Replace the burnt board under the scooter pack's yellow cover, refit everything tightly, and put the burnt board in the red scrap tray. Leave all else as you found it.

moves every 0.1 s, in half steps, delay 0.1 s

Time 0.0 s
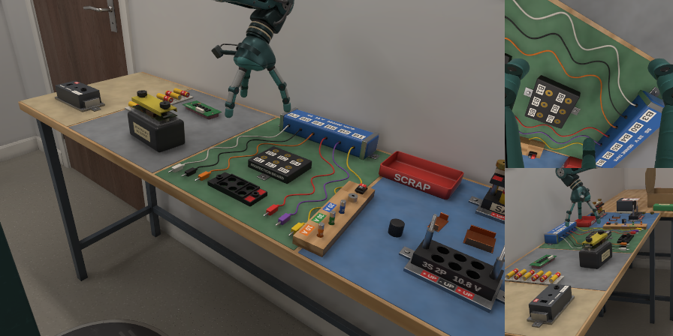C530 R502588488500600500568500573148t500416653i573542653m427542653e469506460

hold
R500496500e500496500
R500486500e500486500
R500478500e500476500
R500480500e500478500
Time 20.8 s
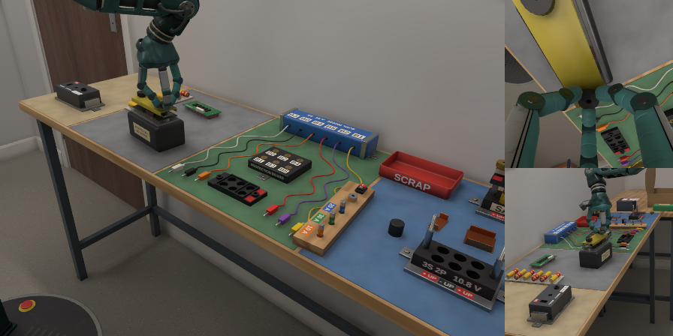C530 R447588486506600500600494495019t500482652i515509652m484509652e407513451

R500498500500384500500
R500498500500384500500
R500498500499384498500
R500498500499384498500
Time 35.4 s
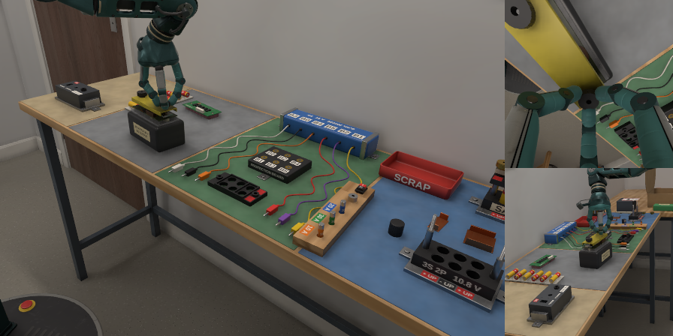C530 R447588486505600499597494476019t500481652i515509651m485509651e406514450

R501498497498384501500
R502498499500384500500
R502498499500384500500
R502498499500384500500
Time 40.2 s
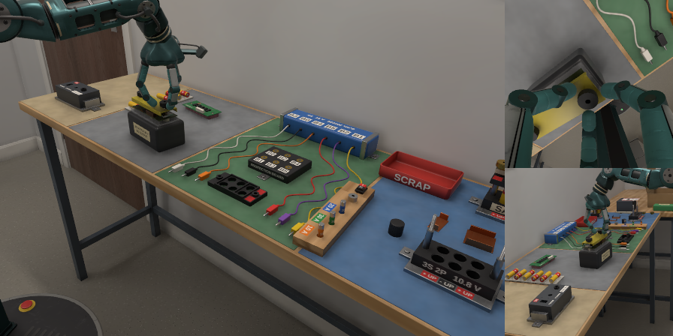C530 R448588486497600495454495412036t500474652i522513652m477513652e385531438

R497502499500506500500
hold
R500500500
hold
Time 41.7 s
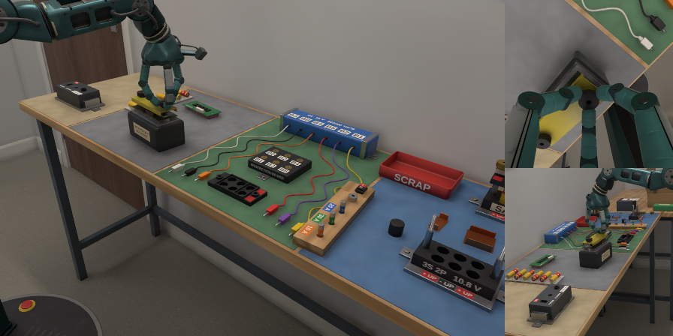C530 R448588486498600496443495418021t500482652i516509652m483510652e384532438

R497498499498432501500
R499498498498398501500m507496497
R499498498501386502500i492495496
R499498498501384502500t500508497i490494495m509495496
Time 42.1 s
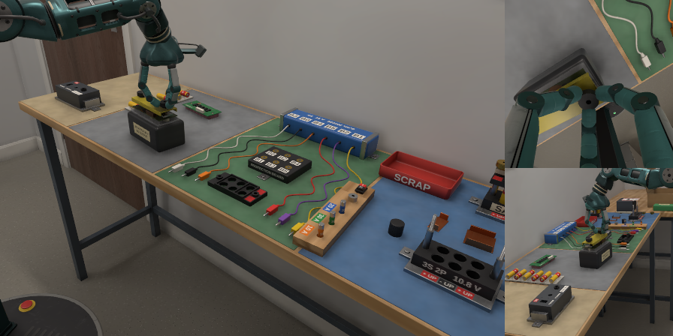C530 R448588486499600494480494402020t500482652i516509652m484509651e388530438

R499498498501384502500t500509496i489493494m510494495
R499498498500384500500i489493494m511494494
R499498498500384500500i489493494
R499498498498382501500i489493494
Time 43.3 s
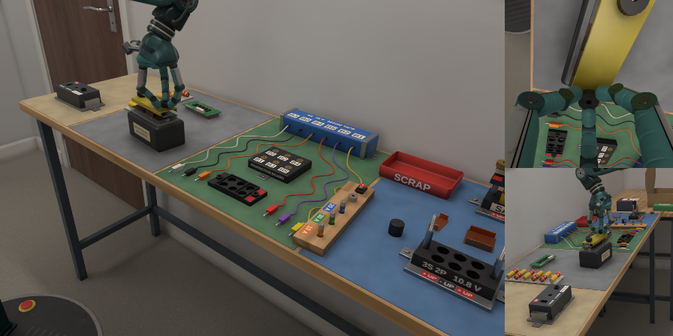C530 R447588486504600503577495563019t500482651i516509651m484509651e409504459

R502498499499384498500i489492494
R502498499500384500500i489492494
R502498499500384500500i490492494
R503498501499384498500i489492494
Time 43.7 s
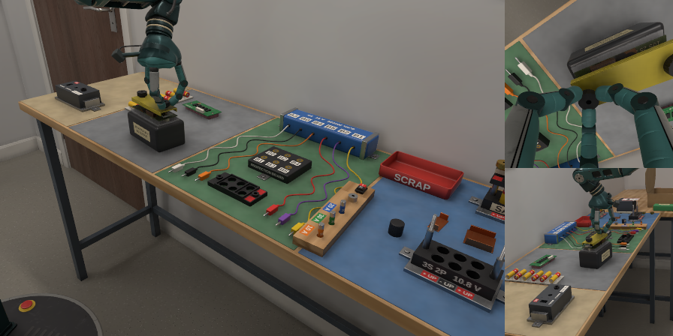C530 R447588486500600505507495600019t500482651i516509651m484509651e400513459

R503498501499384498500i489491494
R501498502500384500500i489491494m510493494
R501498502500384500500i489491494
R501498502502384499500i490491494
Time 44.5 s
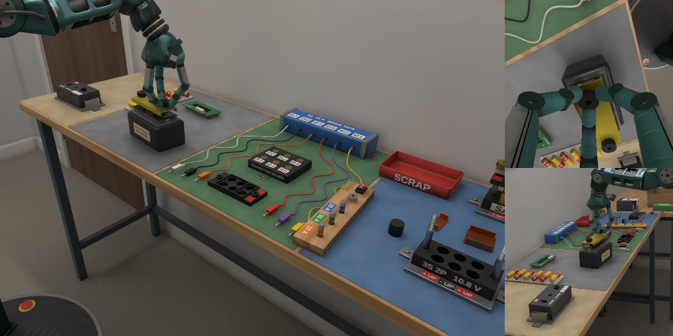C530 R448587486495600499400495500019t500482651i515509651m484509651e383530443

R500500500502452499500i490491494m511493494
R500500500i490491494m511493494
R500500500500498500500t500507497i492492495m509494495
Rt500505498i494493497m506496497
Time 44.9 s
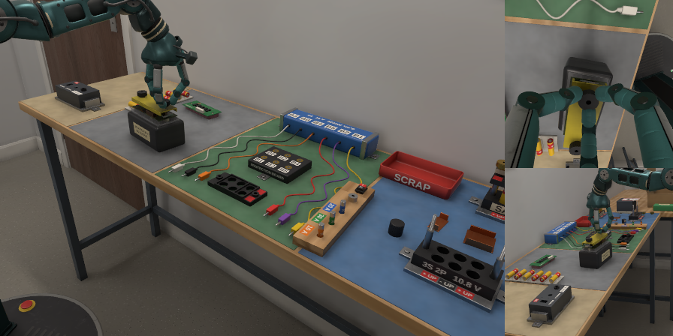C530 R448587486496600498409496459019t500482651i515509651m484509651e382532440

Ri494493497m506496497
R500498500i495494497m506496497
R500494500i495494497m505496498
R500488500i495494497
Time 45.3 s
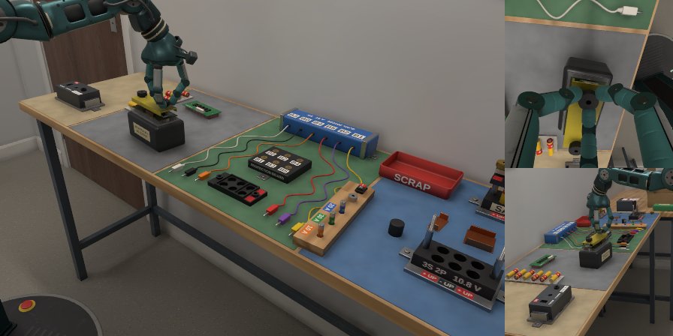C530 R448587486496600498409496458020t500482652i516509652m484509651e382532440

R500484500i495494497
R500484500t500505498i495494497m505496497
Ri495494497m505496497
Ri496494497m505496497
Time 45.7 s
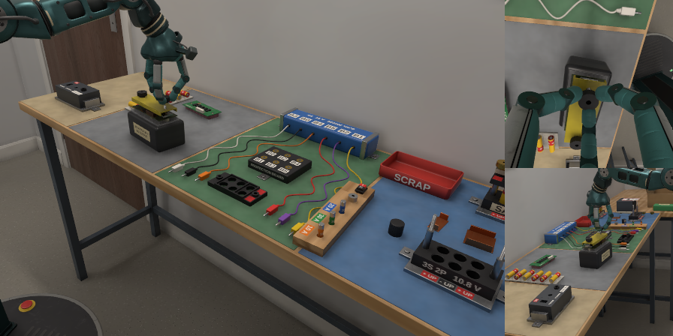C530 R448584486496600498409496459020t500482652i516509652m483510652e382532440

Ri496494497m505496498
Ri496494497m505496498
Ri496494497m505496498
Ri496494497
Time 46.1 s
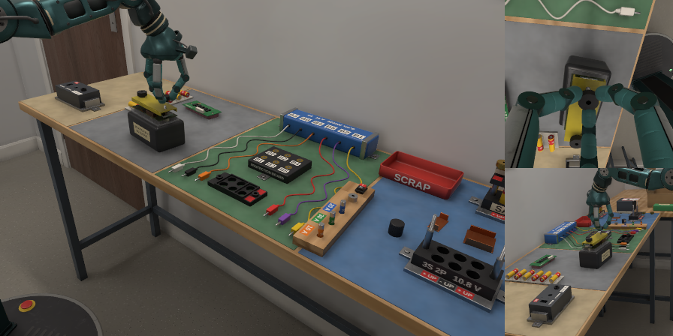C530 R448584486496600498409496459020t500482652i516509651m483510652e382532440

Ri496494497m505496497
R501500502i496494497m505496497
Ri496494497m505496497
Ri496494498m505496498
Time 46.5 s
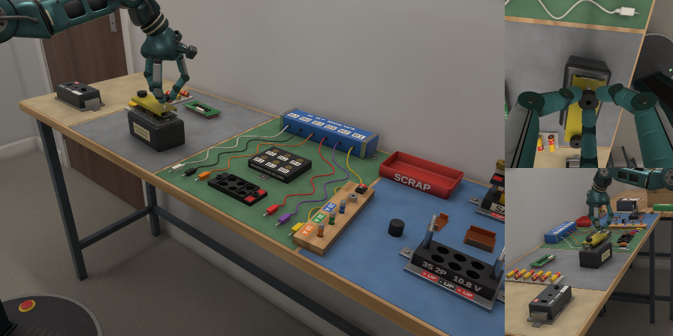C530 R448584486496600498409496459020t500482652i516509651m483510651e382532440

Ri496494498m505496498
R496498501i496494498m505496498
R482488510500502500500i496494497m505496498
R465480523i496494497m505496498
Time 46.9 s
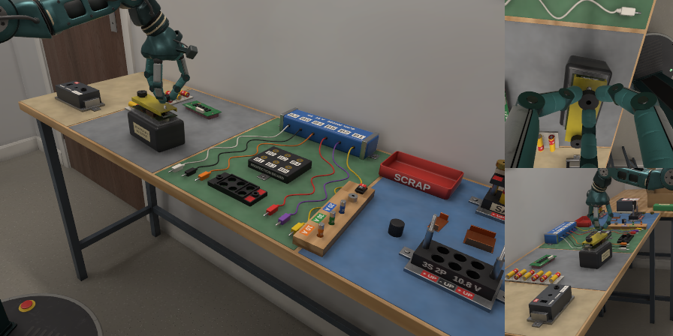C530 R448584487496600498409496459020t500482652i516509652m483510652e382532440

R445482540500504500500i496494497m505496497
R426492552498506501500i496494497m505496497
R414500558498506501500i496494497m505496497
R413500561500504500500i496494498m505496498
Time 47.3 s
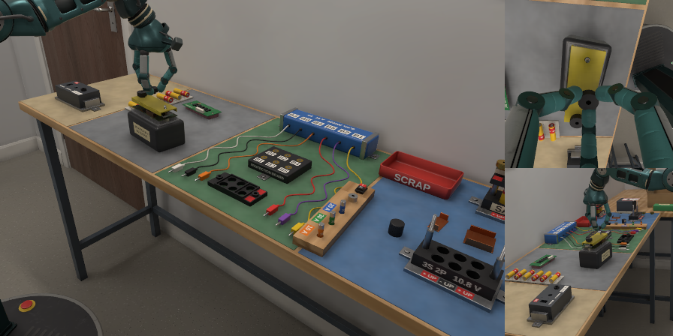C530 R437581494496600498408495461020t500482652i516509651m483510651e377533442

R413500561501504502500i496494498m505496498
R413500561501506502500i496494498m504496498
R412502559i496494497m505496497
R414504558500506500500i496494497m505496497
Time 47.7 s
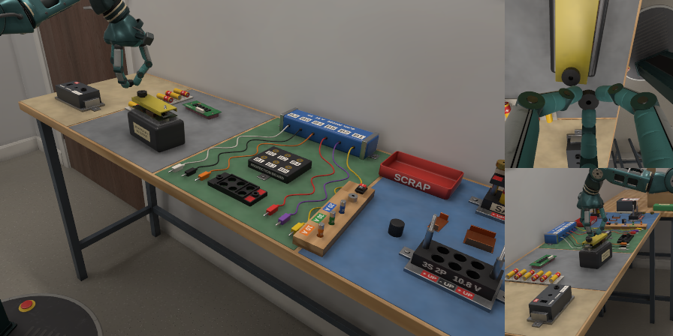C530 R419581506496600498407495465020t500482652i516509652m483510652e371533446

R417516559500506500500i496494497m505496498
R421532555501506502500i496494497m504496498
R434556545501504502500i496494498m504496498
R447576536501504502500i496494498m505496498
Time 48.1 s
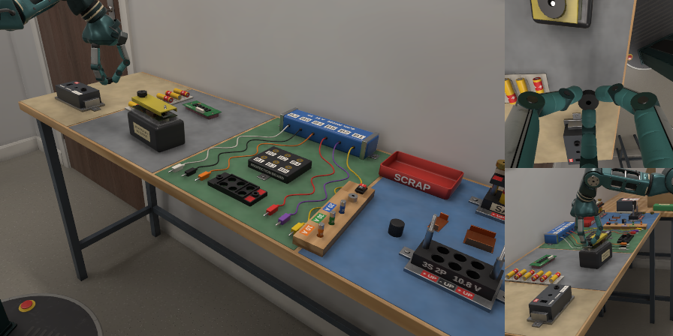C530 R402584518496600498405496468020t500482652i515509651m483510652e365532451

R465590523500506500500i496494497m505495497
R480592513500506500500t500506498i495493497m507495497
R492580506t500507497i494492496m508494496
R497566502i493492496m508494496
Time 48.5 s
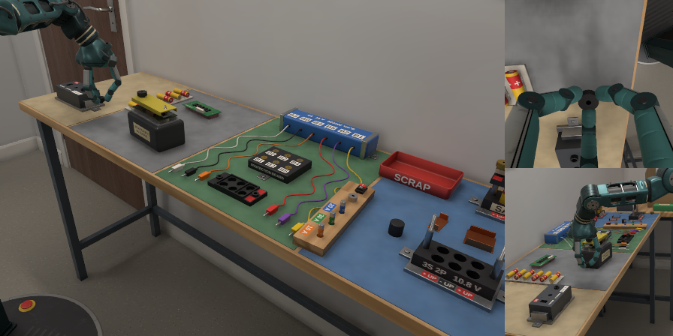C530 R394602523496600498404495472020t500482652i515509651m483510652e363530457

R500548500i493492496m508494496
R499536498i493492496m508494496
R502524499t500506498i495493497m506495497
R500518500t500503498i497496498m503497498
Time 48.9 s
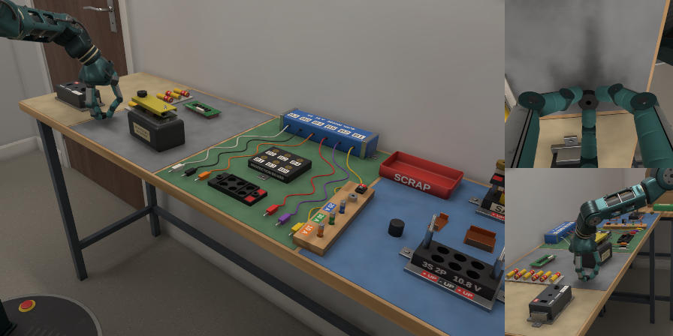C530 R393613524495600498404495472020t500482652i515509651m484510651e364527461

R500508500t500501499i499498499m501499499
R500502500500502500500t500499500i501500500m499500500
Rt500499500
Rt500498500i501501500m499501500
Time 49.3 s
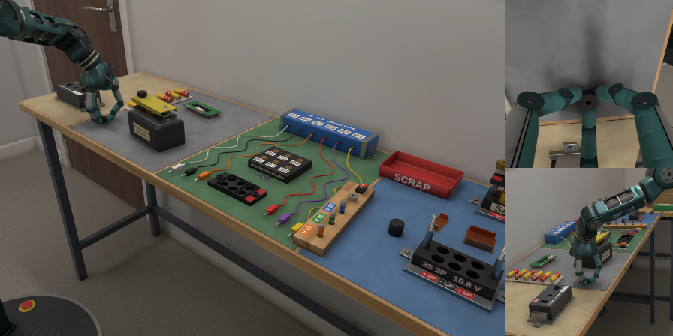C530 R393615524495600498404495473022t500481652i516509652m483510652e365526463

Rt500498500i502501500m498501500
Rt500495500i505503500m496503500
Rt500495500
Rm497502501
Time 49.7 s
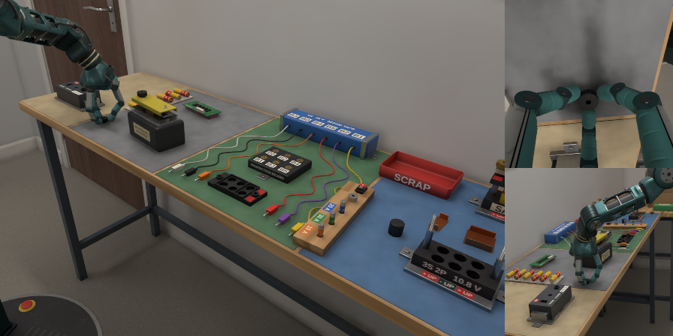C530 R393615524495600498404495473027t500478652i518511652m481511652e365526463

Rt500498501i502501501
hold
hold
Rt500499500
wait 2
R500476500500502500500t500496500i502501500m498501500
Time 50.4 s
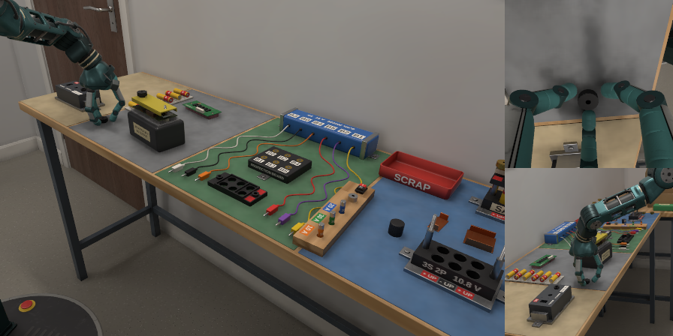C530 R393615524495600498404495473035t500474652i522513653m477513653e365526463

R502450499500506500500
R502438499500518500500t500498500
R502440496500530500500
R507440496500538500500t500501500
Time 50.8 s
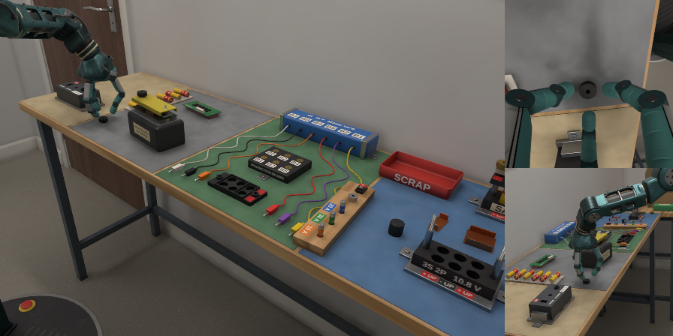C530 R394607523495600499402495479040t500471652i524514653m476514653e364528459

R511442495500540500500
R517444493498540501500
R522446490498538501500
R529448485500538500500
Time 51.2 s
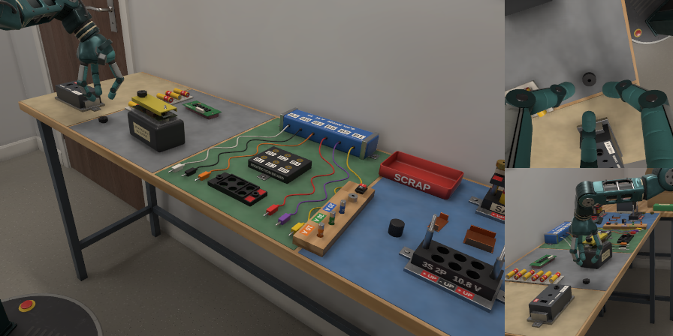C530 R396595522495600500400495506040t500472652i524514653m476514653e364528460

R532452483500538500500
R538458482498538501500
R543464481498538501500
R548472478499538498500
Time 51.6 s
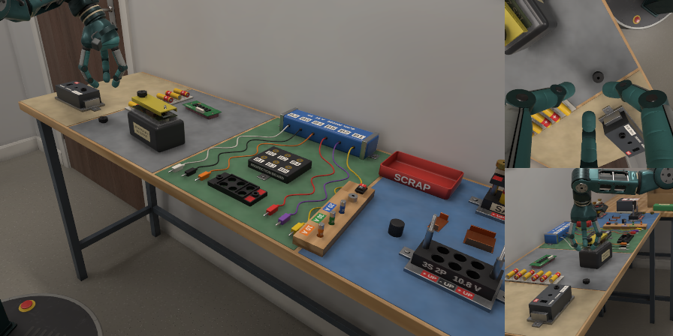C530 R402585519495600502406495533040t500472652i524514653m476514653e368527461

R550478474499538498500
R550482474500538500500
R553484474500538500500
R553490474498538501500
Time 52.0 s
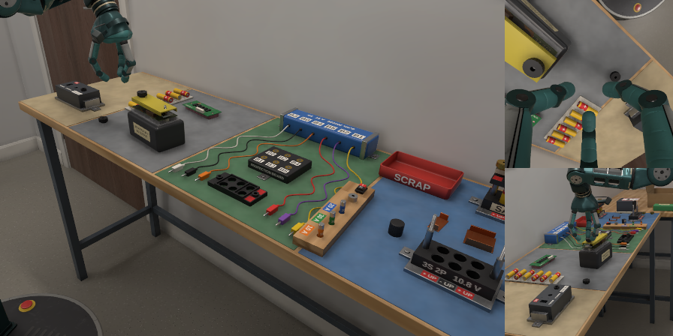C530 R411581515496600503416495554040t500472652i524514653m476514653e373525462

R553494471498540501500
R553500474500538500500
R549504476499536498500
R535512481499528498500
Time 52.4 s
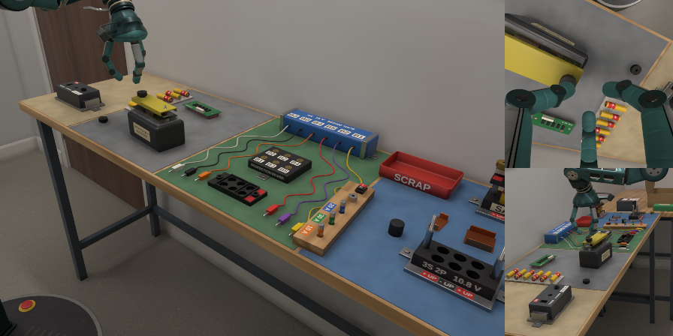C530 R422579510496600504434495575040t500472652i524514653m476514653e380522464

R521518488500520500500
R508516494500510500500
R502506499500504500500
hold
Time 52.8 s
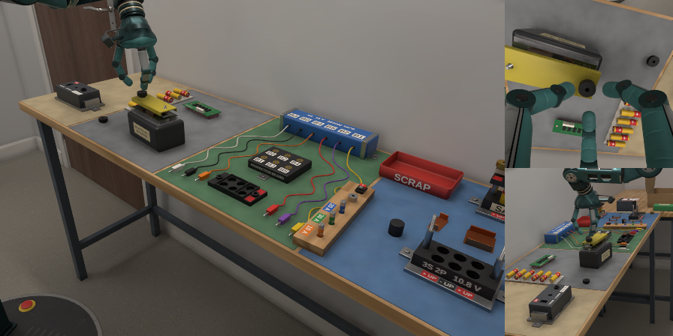C530 R428582506497600504450495586040t500472652i524514653m476514653e384519465

hold
R502514499t500501500i499499500m501499500
R503528498t500503499i495497498m505497498
R502530499t500501500i499499500m501499500
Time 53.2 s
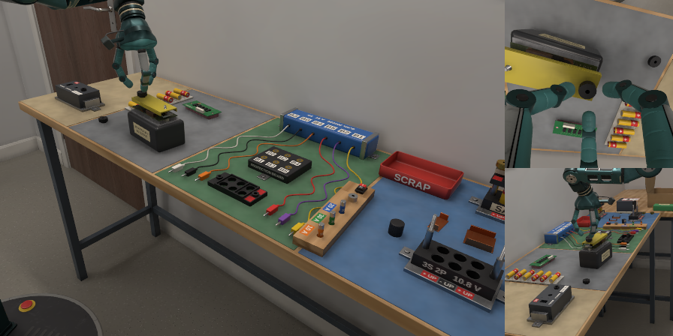C530 R428584506497600504450495586039t500472652i524514653m476514653e385519465

R500524500502508499500
R500514500502546499500
R500506500500588500500
R500498500500612500500
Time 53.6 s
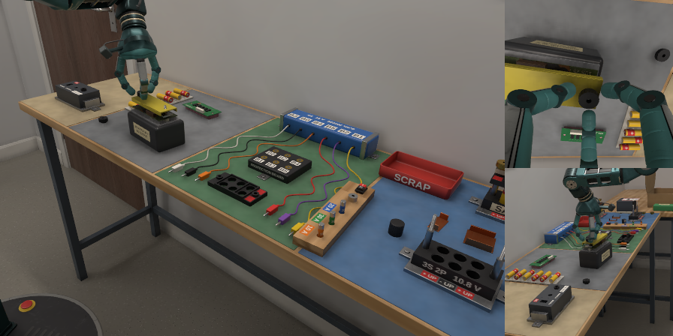C530 R429588506499600505468495595036t500473652i523513653m477513652e386517466

R500498500500616500500
R502500499501618502500
R500500500501616502500
R499498498500616500500
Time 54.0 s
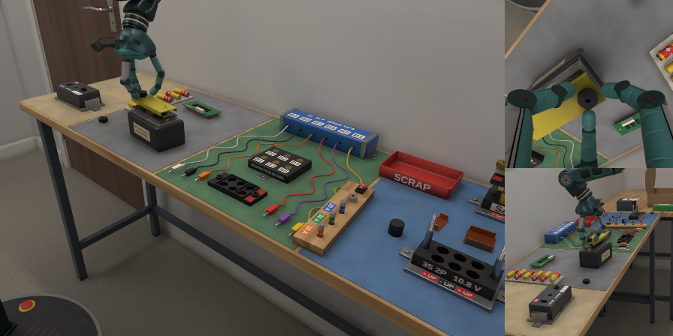C530 R429588507503600505548494588036t500473652i523513653m477513653e396506471

R499498498500616500500
R501500497500618500500
R502502499501618502500
R500502500501616502500
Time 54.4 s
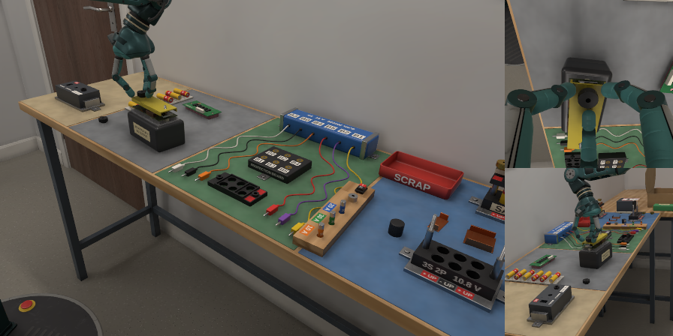C530 R429588506506600501597494524036t500473652i523513653m477513653e399509466

R499500498500616500500
R499500498500616500500
R499500498502616499500
R498500501502616499500
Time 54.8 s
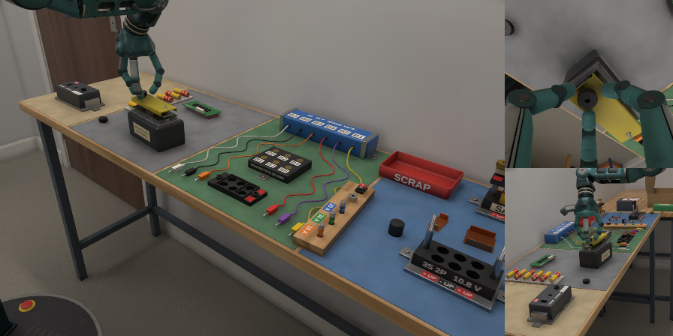C530 R429588506505600496584494446036t500473652i523513653m477513653e394520456

R497500499500616500500
R500500500500616500500
R500502500500616500500
R500502500502616499500
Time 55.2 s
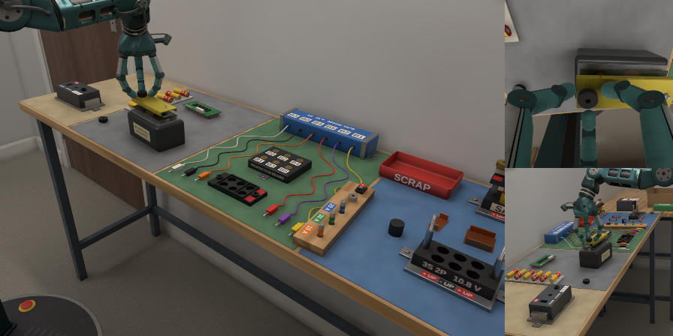C530 R429588506502600494527494404036t500473652i523513653m477513653e385528448

R500500500502610499500
R498500501502572499500
hold
hold
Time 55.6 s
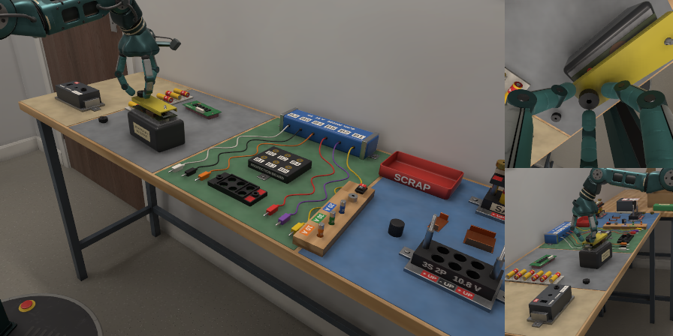C530 R429588507498600495456495410036t500473652i523513653m477513653e378532445

R500500500500500500500
hold
hold
Rt500502500i497498500m503499500
Rt500508500i495497500m507496500
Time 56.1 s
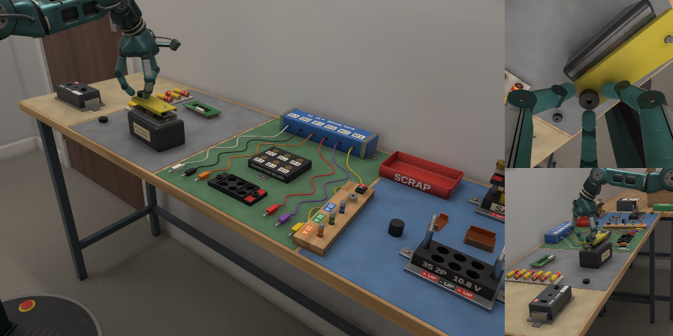C530 R429588507498600495456495410036t500473652i523513653m477513653e378532445

Rt500510500m505497500
Rt500504500i495497500m505497500
Rt500504500i495497500m504498500
Rt500506498i491495496m509495496
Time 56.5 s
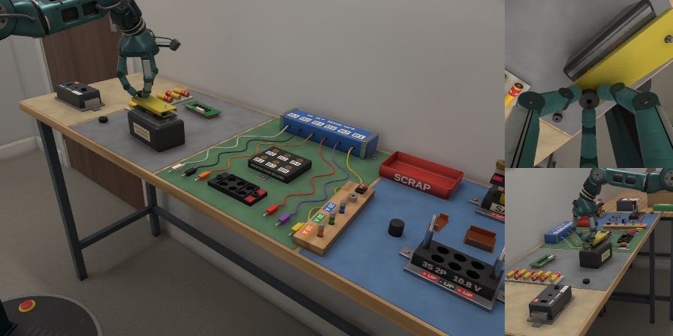C530 R429588507498600495456495410023t500481652i517510653m482510653e378532445

Rt500512494i484491490m517490490
Rt500516491i479488486m522487486
Rt500516491
R500502500t500517491i479488486m522487486
R500504500500494500500
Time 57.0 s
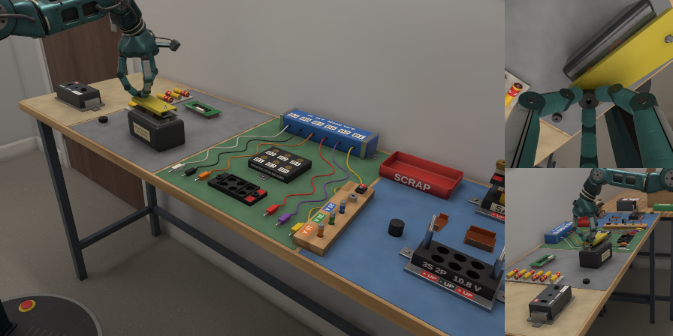C530 R429588506498600495456495410018t500483651i515509652m484509652e378532445

R500506500498468501500
R500504500498440501500t500519489i476486484m525485483
R500504500498418501500t500522488i473484481m527484481
R497504499500410500500t500523486i472484479m530483478
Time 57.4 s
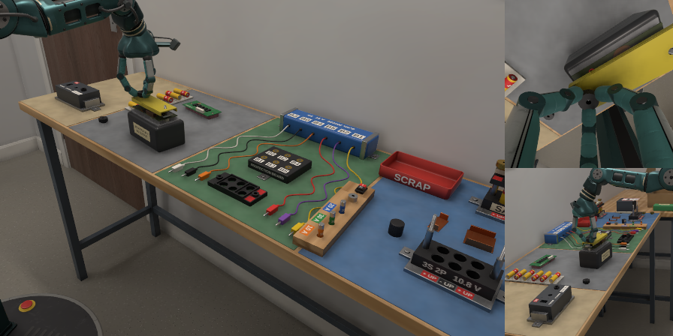C530 R429589506499600494475494403018t500483651i515508651m485509652e380531445

R496500498501430502500m531482477
R496498498501460502500m531482478
R498498497498482501500
hold
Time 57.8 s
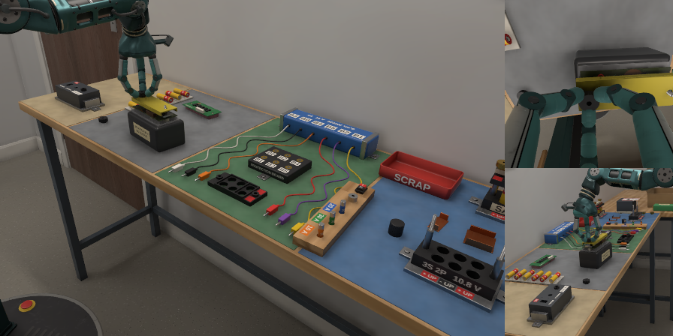C530 R429589507501600495521495402017t500485650i514508651m484509652e384529447

hold
R497496495500458500500t500519489i475486483m529483480
R497496495500414500500t500516492i479489487m525485484
R498496497500390500500t500513493i482491489m522487487
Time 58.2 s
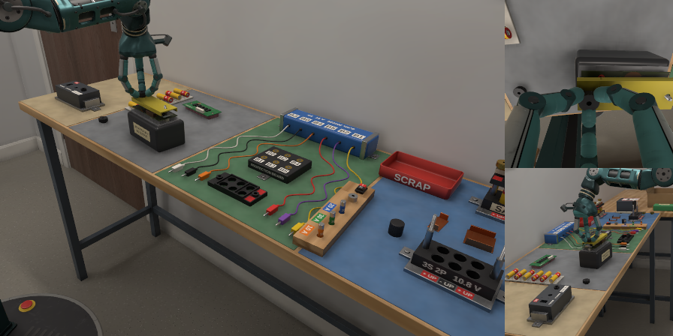C530 R429589507502600494533494406017t500484651i514508651m484509652e385528448

R501496497498388501500t500512494i484492491m520488488
R502498496498388501500t500511495i486493492m518489490
R502498496500388500500t500510495i487494493m517490490
R502496496500388500500i488495493m516490491
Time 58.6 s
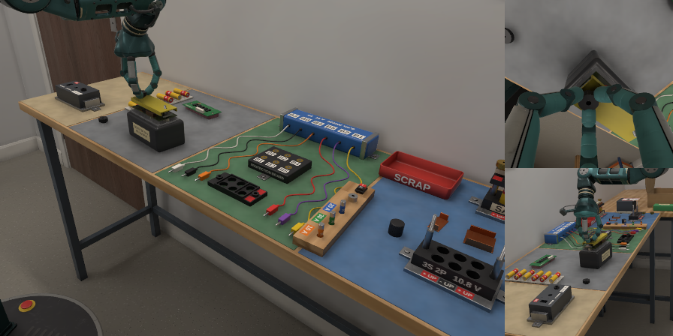C530 R428588507505600497590494456018t500483651i514508651m483510652e394520456

R502498496498388501500t500509496i488495494m515491492
R505498497498388501500i489495494
R505498497499388498500i489495494m514491492
R506498498499388498500i489496495m514491492
